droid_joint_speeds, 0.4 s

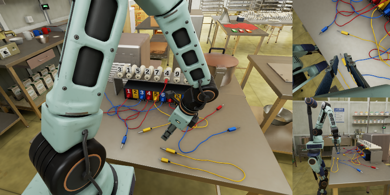R joints 31 24 -23 129 39 46 -149, 302 -198 967, 15 31 -94, 90 -43 0, 25. Torso joints 425. Base. Camera -110 -181 1465, 79 13 -60, 14 -99 -3

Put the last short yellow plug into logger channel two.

[0.31, 0.20, 0.13, 0.07, -0.20, -0.13, -0.71, 0.82, 0.001, 0.000, 0.000, 0.000]
